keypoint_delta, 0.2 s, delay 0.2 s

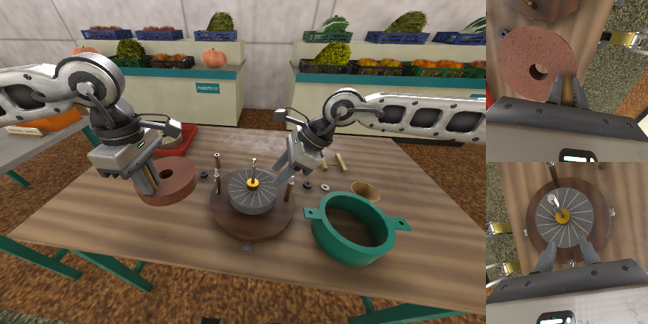R 91 307 302, -44 90 6, 14 0 99, 45. L -203 271 234, 0 100 -3, -13 -3 -99, 17. Base. Head 3 41. Camera 439, 0 66 75, 100 0 0

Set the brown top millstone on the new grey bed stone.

R598500486500499501500499501 L565439503503502523499499490 B500500500
